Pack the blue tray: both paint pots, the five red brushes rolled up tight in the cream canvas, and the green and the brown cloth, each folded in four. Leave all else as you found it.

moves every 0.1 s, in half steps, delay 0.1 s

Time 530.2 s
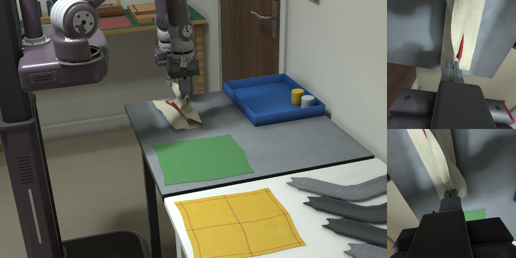C525 R487668664500600500596500527002e470543652 L474668700500600501404500473003e459542700

R535502513 L539500513
R535508513 L535508513
R531516511 L531514511
R530520510 L530520510
R527522510 L530522510
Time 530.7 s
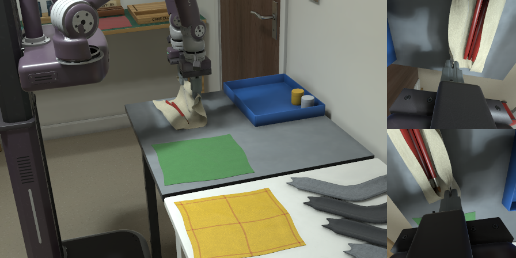C525 R496671667500600500596500527002e474548653 L484671704500600501404500473003e462547702

R528524511 L530524510
R527522510 L527522510
R525520509 L523520508
R521516509 L519516508
R514510504 L514510504
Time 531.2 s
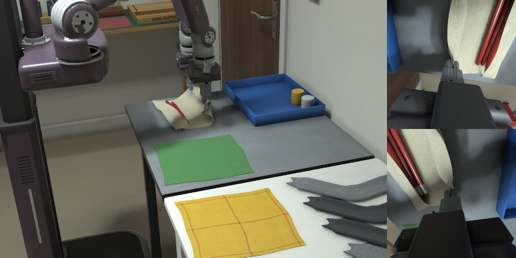C525 R503677670500600500596500527002e477556654 L491676706500600501404500473003e465554704

R506504502 L508504503
R502500501
R500500500
hold
L498500499
hold
